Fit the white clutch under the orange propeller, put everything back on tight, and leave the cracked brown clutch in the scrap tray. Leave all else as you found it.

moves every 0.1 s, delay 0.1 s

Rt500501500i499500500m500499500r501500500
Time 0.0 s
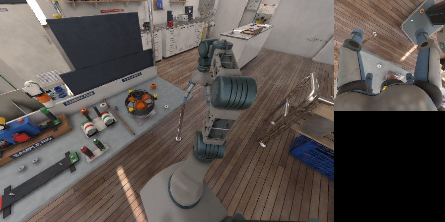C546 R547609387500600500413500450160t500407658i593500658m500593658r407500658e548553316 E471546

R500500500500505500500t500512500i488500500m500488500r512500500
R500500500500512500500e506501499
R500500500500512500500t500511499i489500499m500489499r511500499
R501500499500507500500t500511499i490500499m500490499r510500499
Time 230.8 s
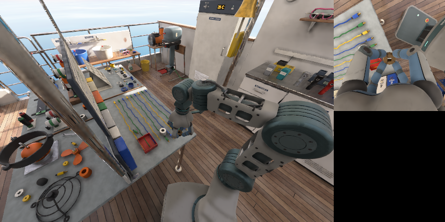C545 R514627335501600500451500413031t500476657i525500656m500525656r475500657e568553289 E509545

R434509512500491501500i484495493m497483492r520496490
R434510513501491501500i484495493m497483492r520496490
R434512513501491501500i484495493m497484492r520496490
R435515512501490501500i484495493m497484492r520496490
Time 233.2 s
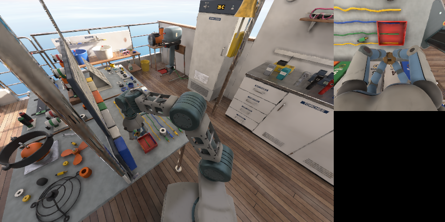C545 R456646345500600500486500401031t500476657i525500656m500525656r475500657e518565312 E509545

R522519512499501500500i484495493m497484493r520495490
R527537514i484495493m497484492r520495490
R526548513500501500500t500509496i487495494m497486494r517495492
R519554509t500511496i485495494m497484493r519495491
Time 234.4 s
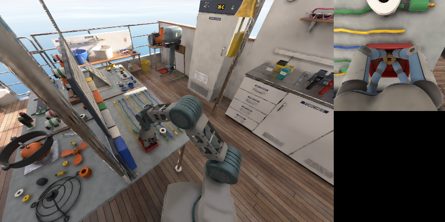C545 R469681352500600500484500401031t500475657i525500656m500525656r475500657e518574320 E509545

Ri490495496m497490496r515496493
Rt500506498i494497498m498494498r510497496
Rt500501499i499499499m500498499r502499499
Rt500498500i502500500m500501500r498500500
R500499500t500496500i504500500m500503500r497500500
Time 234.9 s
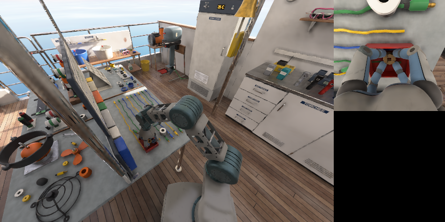C545 R469681352500600500484500401033t500475657i526500657m500526657r474500657e518574320 E509545

R500497500t500496500m500503500r497500500
R500493500i502500500m500503500
R501486500t500498500r497500500
R501477500i501500500
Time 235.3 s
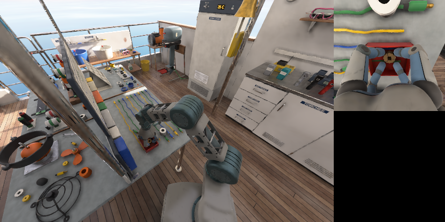C545 R469679352500600500484500401040t500470657i529500657m500530657r471500657e518574319 E509545

R500474500t500499500r498500500
R500483500i502500500m500501500
Ri501500501m500501501
Ri501500501
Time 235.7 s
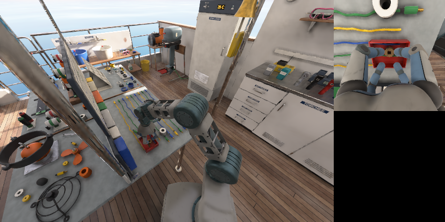C545 R469671353500600500484500401042t500469657i531500657m500531657r469500657e521570317 E509545

hold
R500496499500501500500
R500485499t500499501
R505473498500502500500
R518465495500504500500
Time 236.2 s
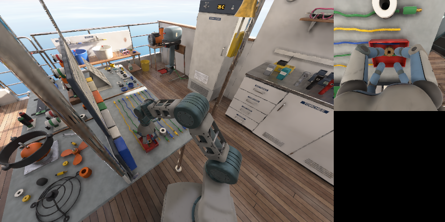C545 R469669352500600500483500401043t500469657i532500658m500531658r469500657e522569317 E509545

R535462490500506500500
R549464486500507500500
R558468483500507500500
R562472482499506499500
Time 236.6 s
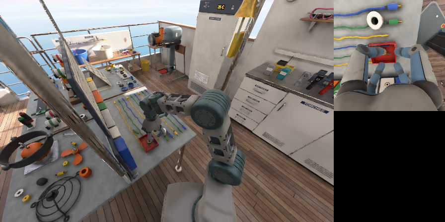C545 R482654349499600501476500403044t500468658i532500658m500531658r469500657e537561309 E509545

R564475482499505499500
R564476481499504499500
R564477481499504500500
R565478481499504500500
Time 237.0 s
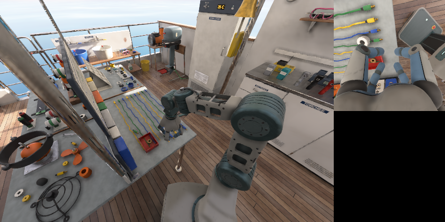C545 R509642341499600501468501405044t500468658i532500658m500531658r469500657e560554295 E509545

R565478481499505499500
R565478481499505499500
R564478481499505499500
R563478482499505499500
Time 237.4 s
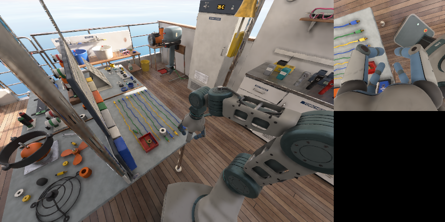C545 R536633334499600501462500408044t500468658i532500658m500531658r469500657e580553277 E509545

R559479483499505499500e518501460
R548482486499505499500
R536486489500505499500
R524490494500505499500
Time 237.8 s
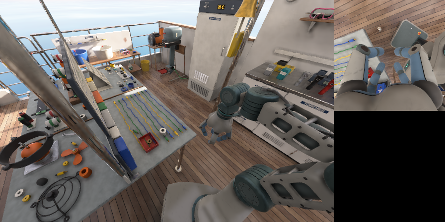C545 R560624327499600500455500411044t500468658i532500658m500531658r469500657e588554260 E509545

R517493496499504499500
R509497498499503499500
R502499500
R499500500500500500500
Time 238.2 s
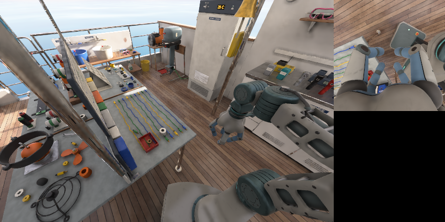C545 R568621325500600500449500414044t500468658i532500658m500531658r469500657e588555255 E509545

hold
hold
hold
hold
B497500497
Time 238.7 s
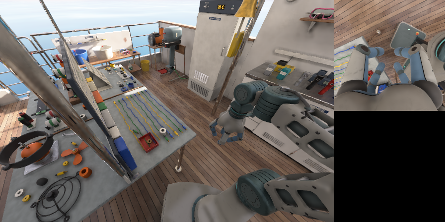C545 R568621324500600500449500414044t500468658i532500658m500531658r469500657e588555255 E509545

B492500492
B486500487
B482500482
B477500478
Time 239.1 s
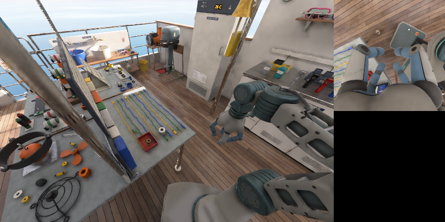C545 R568621324500600500449500414044t500468658i532500658m500531658r469500657e588555255 E509545

B472501473
B467501469
R501500499 B463501466
B459501463
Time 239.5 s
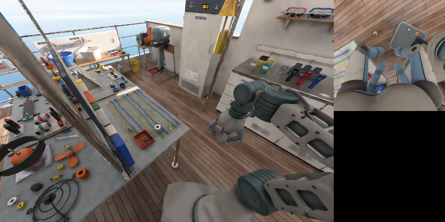C545 R568621324500600500449500414044t500468658i532500658m500531658r469500657e588555255 E509545

B455502457
B451502453
B447503451
B444503448
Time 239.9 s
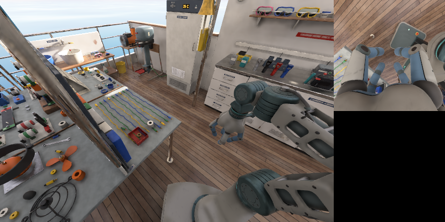C545 R568621324500600500449500414044t500468658i532500658m500531658r469500657e588555255 E509545

B441503445
B438503443
B435504440
B433504437
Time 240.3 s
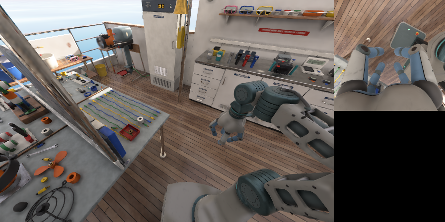C545 R568621324500600500449500414044t500468658i532500658m500531658r469500657e588555255 E509545

B431504436
B429504435
B428505433
B427505432
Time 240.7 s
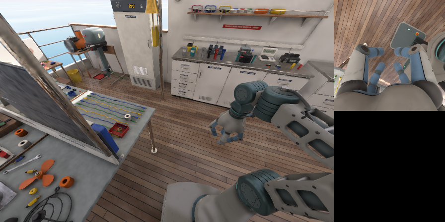C545 R568621324500600500449500414044t500468658i532500658m500531658r469500657e588555255 E509545

B427505432
B426505433
B426505432
B427505433
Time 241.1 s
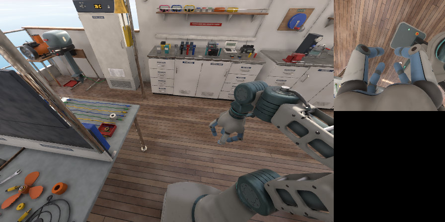C545 R568621324500600500449500414044t500468658i532500658m500531658r469500657e588555255 E509545

B428505433
B429505435
B430505436
B432505438
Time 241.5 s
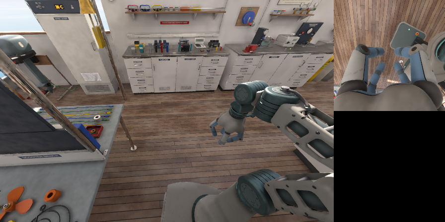C545 R568621325500600500449500414044t500468658i532500658m500531658r469500657e588555255 E509545

B435505440
B437504443
B440504446
B443504449
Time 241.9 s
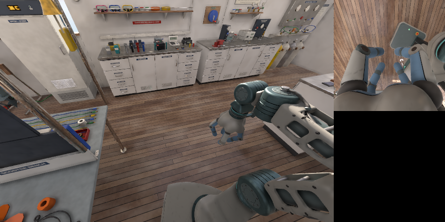C545 R568621325500600500449500414044t500468658i532500658m500531658r469500657e588555255 E509545

B446503452
B449503457
B453503460
B457502464
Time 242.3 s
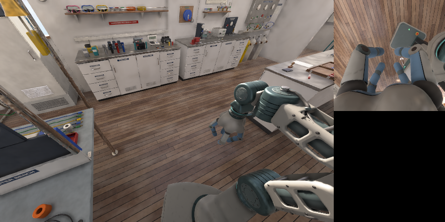C545 R568621325500600500449500414044t500468658i532500658m500531658r469500657e588555255 E509545

B462502470
B466501473
B470501477
B475501482
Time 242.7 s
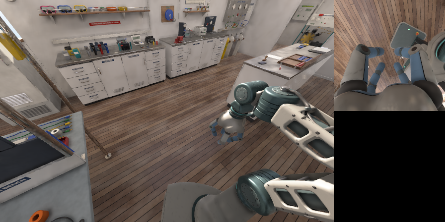C545 R568621325500600500449500414044t500468658i532500658m500531658r469500657e588555255 E509545

B480501485
R499500501 B485500490
R499500501 B490500494
B495500496
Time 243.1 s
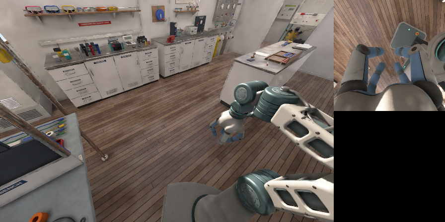C545 R568621325500600500449500414044t500468658i532500658m500531658r469500657e588555255 E509545

hold
hold
hold
hold
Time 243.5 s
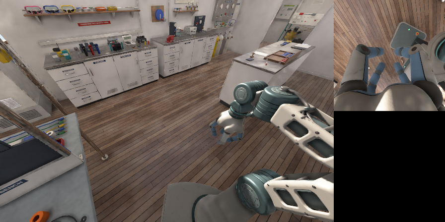C545 R568621325500600500449500414044t500468658i532500658m500531658r469500657e588555255 E509545

B499500499
B495500497
B489500493
B483500488
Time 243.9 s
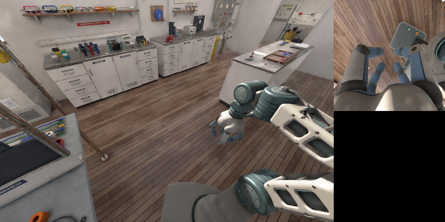C545 R568621324500600500449500414044t500468658i532500658m500531658r469500657e588555255 E509545

B477500485
B472500481
B467500478
B462501473
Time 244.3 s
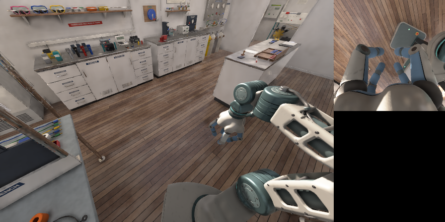C545 R568621325500600500449500414044t500468658i532500658m500531658r469500657e588555255 E509545

B457501468
B453501464
B448502461
B444502456
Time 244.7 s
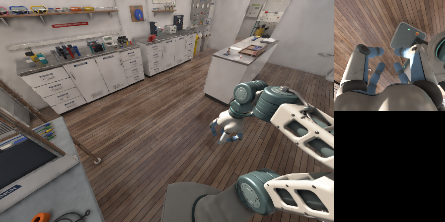C545 R568621325500600500449500414044t500468658i532500658m500531658r469500657e588555255 E509545

R501500499 B441502454
B438503451
R500500500 B435503448
B433503447
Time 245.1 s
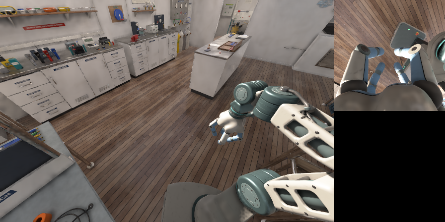C545 R568621325500600500449500414044t500468658i532500658m500531658r469500657e588555255 E509545

B431503447
B429504444
B428504443
B427504443
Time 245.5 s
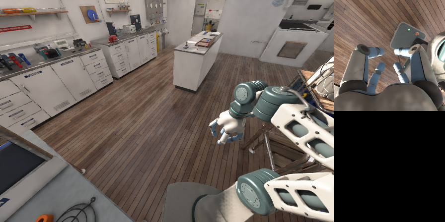C545 R568621325500600500449500414044t500468658i532500658m500531658r469500657e588555255 E509545

B427504444
B428504444
B429504445
B430504446
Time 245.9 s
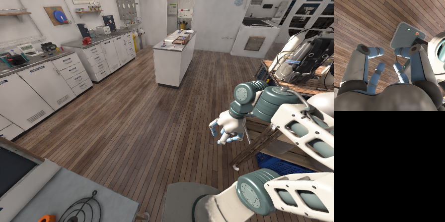C545 R568621325500600500449500414044t500468658i532500658m500531658r469500657e588555255 E509545

B431504447
B433504449
B436504451
B439503454
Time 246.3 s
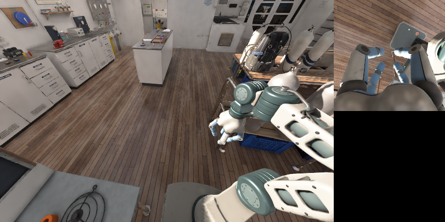C545 R568621325500600500449500414044t500468658i532500658m500531658r469500657e588555255 E509545

B442503458
B446502461
B450502463
B454502467
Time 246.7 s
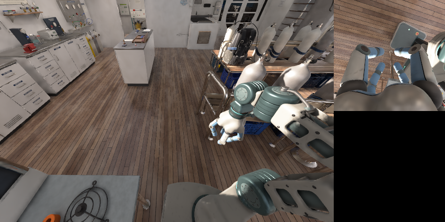C545 R568621325500600500449500414044t500468658i532500658m500531658r469500657e588555255 E509545

B459502470
B464501475
R499500501 B469501480
B474501484
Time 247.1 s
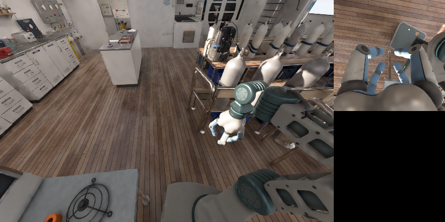C545 R568621325500600500449500414044t500468658i532500658m500531658r469500657e588555255 E509545

B480500488
B485500492
B491500494
hold
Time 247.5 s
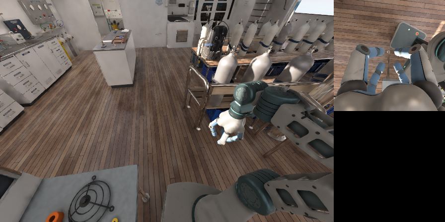C545 R568621325500600500449500414044t500468658i532500658m500531658r469500657e588555255 E509545

hold
hold
hold
hold
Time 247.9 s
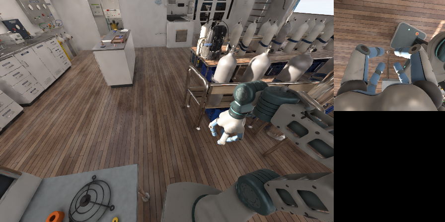C545 R568621324500600500449500414044t500468658i532500658m500531658r469500657e588555255 E509545

hold
hold
hold
B500500500
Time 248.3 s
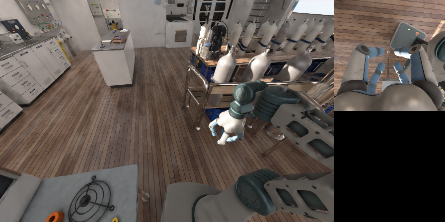C545 R568621325500600500449500414044t500468658i532500658m500531658r469500657e588555255 E509545

B500500503
B500500509
B500500516
B500500522
